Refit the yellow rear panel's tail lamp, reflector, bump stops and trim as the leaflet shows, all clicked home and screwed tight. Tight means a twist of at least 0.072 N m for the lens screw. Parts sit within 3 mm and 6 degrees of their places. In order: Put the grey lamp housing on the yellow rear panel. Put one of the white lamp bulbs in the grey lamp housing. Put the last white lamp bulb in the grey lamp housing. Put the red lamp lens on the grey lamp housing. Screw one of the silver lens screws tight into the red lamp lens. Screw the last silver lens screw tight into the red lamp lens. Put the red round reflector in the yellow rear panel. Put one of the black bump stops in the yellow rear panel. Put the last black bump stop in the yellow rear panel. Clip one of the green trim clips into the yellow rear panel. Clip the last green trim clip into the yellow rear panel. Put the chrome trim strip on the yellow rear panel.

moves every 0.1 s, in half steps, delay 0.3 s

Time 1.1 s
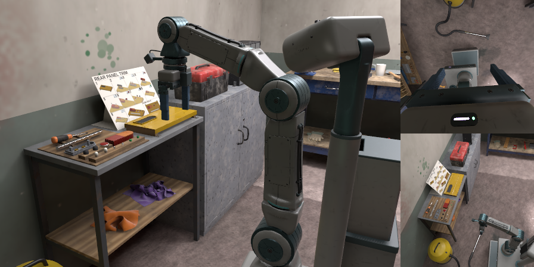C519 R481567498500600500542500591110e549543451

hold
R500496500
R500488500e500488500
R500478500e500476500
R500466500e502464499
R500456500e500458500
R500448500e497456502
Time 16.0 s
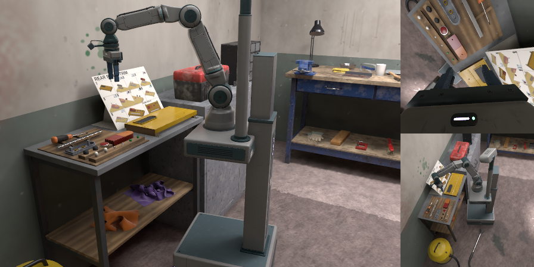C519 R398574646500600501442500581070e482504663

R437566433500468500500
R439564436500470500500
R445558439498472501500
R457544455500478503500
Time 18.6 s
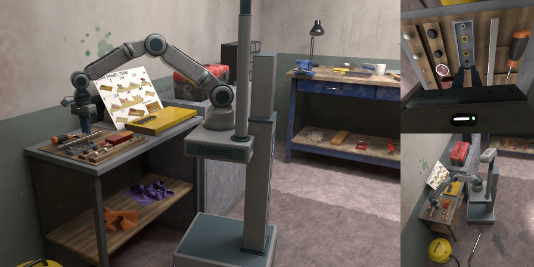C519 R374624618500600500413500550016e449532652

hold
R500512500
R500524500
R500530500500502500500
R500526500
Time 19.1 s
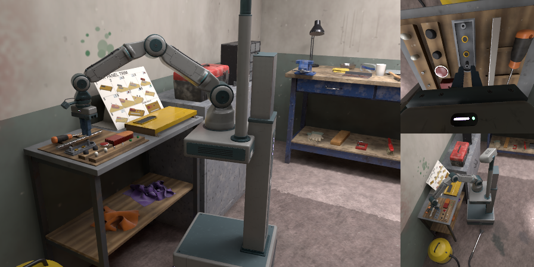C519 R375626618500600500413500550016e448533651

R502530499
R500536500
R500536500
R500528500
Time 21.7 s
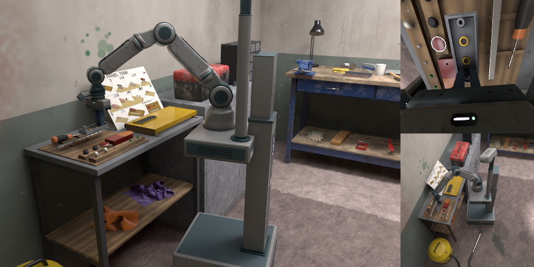C519 R389621639500600500413500550011e462517663

R567500592
R566500593
R566500593
R567500592
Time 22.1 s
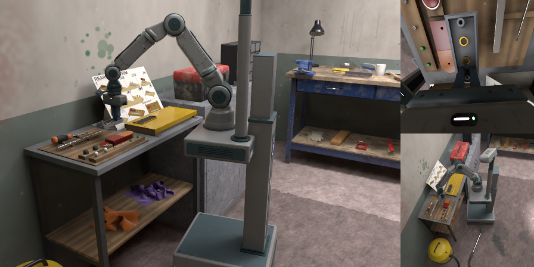C519 R403621659500600500413500550011e473509672

R567500592
R567500592
R567500592
R562502586
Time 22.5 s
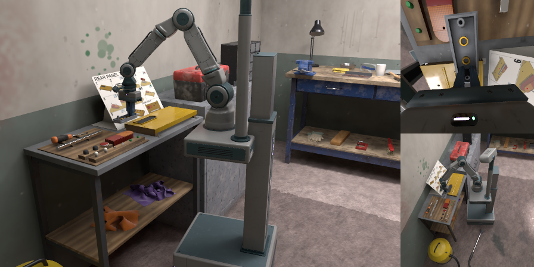C519 R417621679500600500413500550011e484504678

R556506578
R540508558
R526508536
R512506516
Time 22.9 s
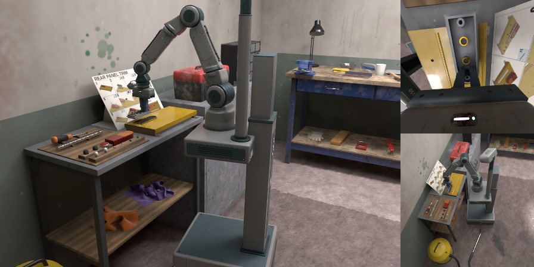C519 R430622697500600500413500550011e492501682

hold
hold
hold
hold
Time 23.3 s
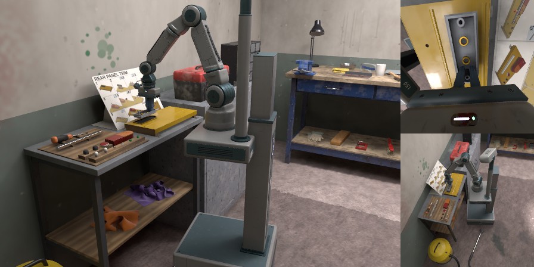C519 R434623702500600500413500550011e493501684

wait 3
R500512497
R502522496
R502522496
R502514499
R500514500
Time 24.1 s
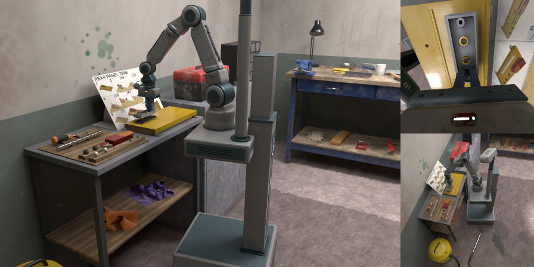C519 R434624702500600500413500550011e493502684

R500518500
R500520500
R500518500
R500518500
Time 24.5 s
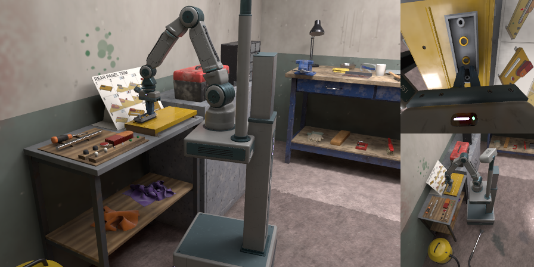C519 R434628702500600500413500550011e489503686

R500522500
R500526500
hold
R499528498497500500500
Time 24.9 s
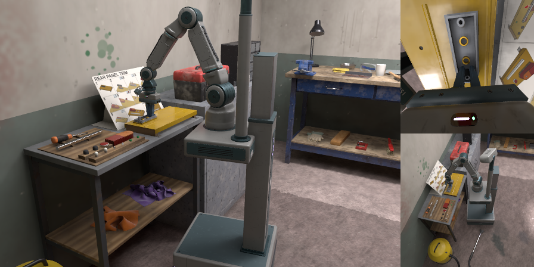C519 R434630702500600501413499550011e488504686

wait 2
R500520500
R500512500
R500504500
R500496500
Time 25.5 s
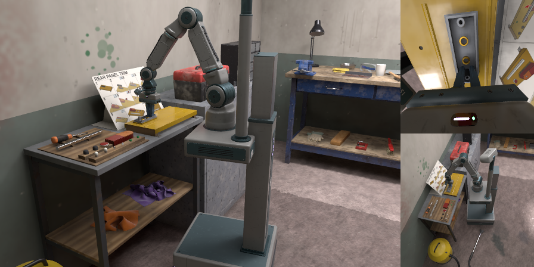C519 R434630702500600501413499550011e488504686

hold
R500496500
hold
hold
